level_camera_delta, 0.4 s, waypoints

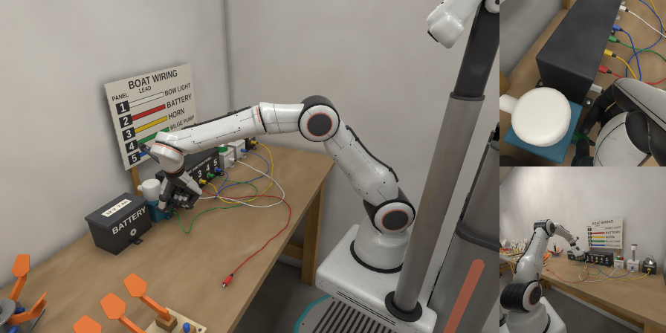R -297 609 851, -42 89 -16, 48 37 79, 0, tips 23 51 154, 26 78 157, 9 65 88, -14 61 80, -32 60 72. Base. Camera 1459, -1 46 89, 100 3 0

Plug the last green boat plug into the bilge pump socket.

R490498507500500501501t505523487i505477485m500500500r500500500l501500501 B500500500
